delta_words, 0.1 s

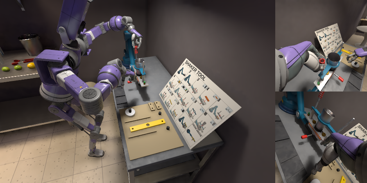R -71 609 796, 0 100 0, 71 0 70, 95, tips 15 -9 124, 23 98 127, 6 103 125, -10 41 66. L -15 454 1065, -12 85 -50, -96 3 28, 7, tips 15 -32 124, 15 -62 125, 7 -46 63, -10 -44 55. Base. Camera 796, -1 65 76, 100 1 0

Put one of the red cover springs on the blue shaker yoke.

R right 0 open 1t499500500i500505498m500500500r500500500 L down 35 away 1 tipaway 0 close 7t501489497i501511497m500500500 B500500500
